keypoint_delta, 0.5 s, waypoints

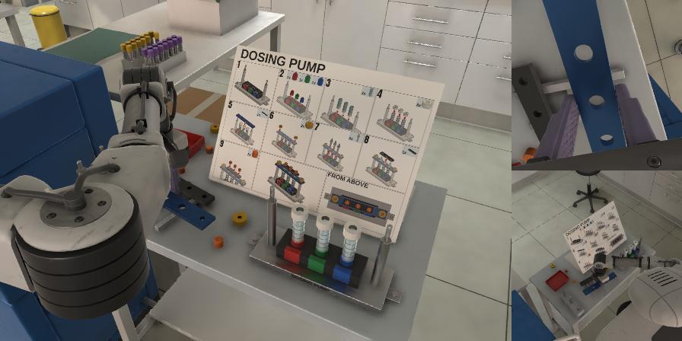R -179 509 590, 0 100 0, -61 0 -79, 36. Base. Camera 579, -1 61 79, 100 1 0

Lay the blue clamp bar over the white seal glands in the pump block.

R651397427490499495508499503
